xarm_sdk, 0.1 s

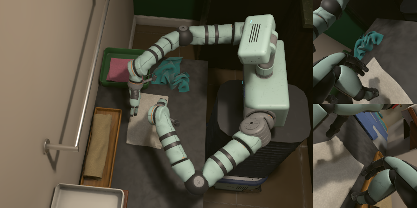R 583 112 91, 9 3 -100, 3 100 3, 40, tips 13 13 104, 18 66 105, 4 66 105. L 464 115 90, 5 -4 -100, 3 100 -4, 40, tips 12 -13 105, 18 -66 105, 3 -66 105. Base. Camera 444 799 1471, 3 -46 -89, -100 -9 2
right.set_servo_cartesian([583.3, 111.6, 90.6, 178.0, 5.0, 178.3])
right.set_gripper_position(421)
right.move_thumb(12.5, 13.2, 104.1)
right.move_index(17.9, 65.6, 105.2)
right.move_middle(3.7, 65.9, 105.4)
left.set_servo_cartesian([464.3, 114.9, 89.8, -177.9, 3.0, 178.5])
left.set_gripper_position(424)
left.move_thumb(12.2, -13.0, 104.7)
left.move_index(17.7, -65.6, 105.0)
left.move_middle(3.5, -65.9, 105.2)
base.move(0.0, 0.0, 0.0)

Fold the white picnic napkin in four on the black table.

right.set_servo_cartesian([584.1, 112.1, 81.8, 178.0, 5.1, 178.3])
right.set_gripper_position(424)
right.move_thumb(12.6, 13.0, 104.1)
right.move_index(17.8, 66.0, 105.2)
left.set_servo_cartesian([465.5, 115.7, 81.2, -177.6, 2.5, 178.5])
left.set_gripper_position(423)
left.move_thumb(12.4, -12.7, 103.9)
